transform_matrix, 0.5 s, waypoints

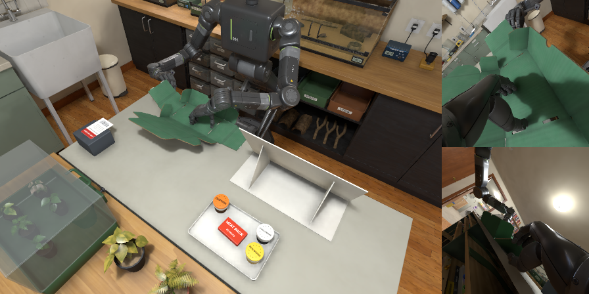R 402 -236 825, 47 74 -48, -1 55 84, 25, tips 16 31 122, 21 69 124, 4 73 124, -12 73 122, -28 76 109. L 502 55 817, 1 -1 -100, -10 99 -1, 70, tips 15 -3 124, 21 -88 126, 4 -88 125, -12 -90 121, -28 -91 109. Base. Camera 1211 633 1660, -55 -37 -75, -57 82 1
right matrix: -0.883 -0.012 0.470 0.402 0.387 0.546 0.743 -0.236 -0.266 0.838 -0.477 0.825; gripper: 0.025; thumb: 0.016 0.031 0.122; index: 0.021 0.069 0.124; middle: 0.004 0.073 0.124; ring: -0.012 0.073 0.122; little: -0.028 0.076 0.109
left matrix: -0.995 -0.103 0.008 0.502 -0.103 0.995 -0.011 0.055 -0.006 -0.012 -1.000 0.817; gripper: 0.070; thumb: 0.015 -0.003 0.124; index: 0.021 -0.088 0.126; middle: 0.004 -0.088 0.125; ring: -0.012 -0.090 0.121; little: -0.028 -0.091 0.109
base: 0.000 0.000 0.000

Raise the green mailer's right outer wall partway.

right matrix: -0.981 -0.077 0.181 0.407 0.052 0.785 0.618 -0.182 -0.189 0.615 -0.765 0.896; gripper: 0.031; thumb: 0.015 0.024 0.124; index: 0.021 0.070 0.125; middle: 0.004 0.070 0.125; ring: -0.012 0.070 0.122; little: -0.028 0.072 0.109
left matrix: -0.995 -0.103 -0.003 0.501 -0.103 0.995 0.006 0.057 0.002 0.006 -1.000 0.803; gripper: 0.068; thumb: 0.015 -0.006 0.125; index: 0.021 -0.089 0.126
